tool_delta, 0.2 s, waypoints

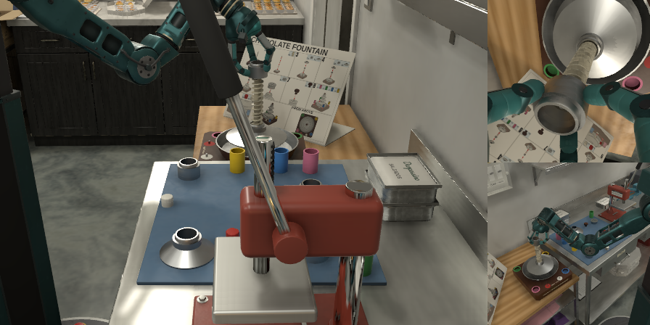R 28 385 1400, 27 95 16, -85 16 50, 46, tips 0 -35 152, 21 12 152, -30 17 152. Base. Camera 1458, 0 43 90, 100 0 0

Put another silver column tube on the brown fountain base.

R502501508502497500485t500509497i493496497m510492497
